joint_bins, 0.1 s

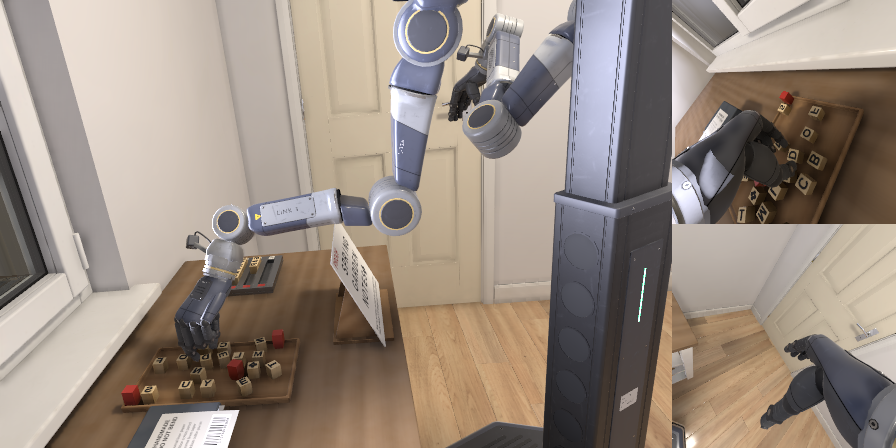R joints -66 50 71 128 -37 -98 -36, 422 -165 335, 0 0 -100, 100 0 0, 96, tips 15 -12 123, 21 106 124, 4 106 125, -13 107 122, -28 104 102. L joints 50 18 12 67 -37 -65 65, 235 637 48, 0 0 -100, 46 -89 0, 13, tips 15 -27 124, 15 -67 126, 6 -44 74, -10 -40 65, -21 -39 59. Torso joints 687. Base. Camera -587 724 550, 85 -40 -34, -46 -88 -10

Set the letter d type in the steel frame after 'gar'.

128 128 128 128 128 128 128 255 128 128 128 128 128 128 128 128 128 128 128 128 128 128 128 135 122 128 135 149 143 86 35 128 128 128 128 128 128 128 128 128 128 128 128 128 128 128 128 128 128 128
